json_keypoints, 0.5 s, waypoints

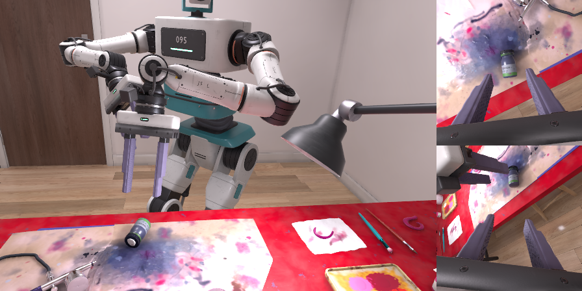R 457 131 159, 26 69 -67, 15 -72 -68, 52. L 562 271 110, 31 15 -94, 44 -90 0, 58. Camera 931 732 454, -75 -54 -38, -60 80 5
{"right": {"points": [425.0, 47.3, 238.9, 451.0, 156.5, 183.2, 462.1, 104.7, 133.9]}, "left": {"points": [524.9, 252.1, 222.2, 579.5, 235.7, 109.6, 544.9, 305.7, 109.7]}}

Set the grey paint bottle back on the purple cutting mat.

{"done": true}
